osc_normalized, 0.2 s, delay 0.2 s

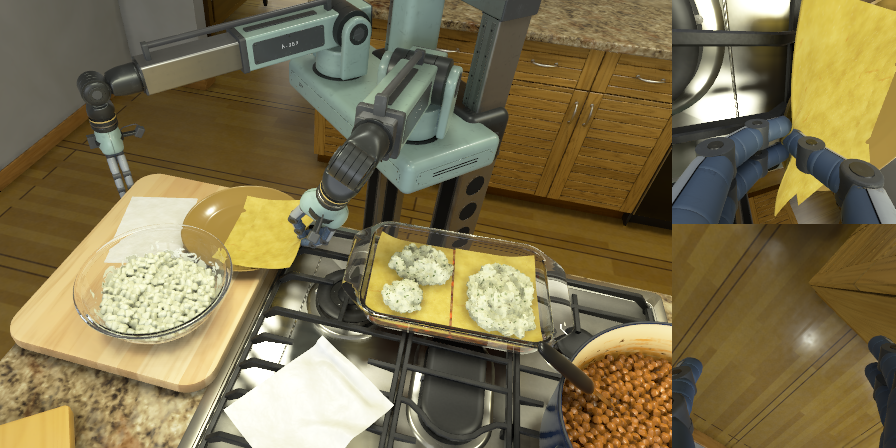R 682 -170 896, 0 0 -100, 0 100 0, 126, tips 0 -75 146, 12 74 147, -12 74 147. L 419 334 1002, 12 -40 -91, 66 -66 37, 0, tips 0 8 147, 12 -3 147, -12 -3 147. Camera 767 990 1714, -40 -62 -67, -86 50 4

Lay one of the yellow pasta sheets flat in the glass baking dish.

[0.000, 0.000, 0.000, 0.000, 0.000, 0.000, -1.00, 0.000, 0.000, 0.000, 0.000, 0.000, 0.000, 0.000, 0.000, 0.000, -0.014, 0.075, 0.211, 0.076, 0.012, 0.030, 1.00, 0.000, 0.000, 0.000, 0.000, 0.000, 0.000, 0.000, 0.000, 0.000]
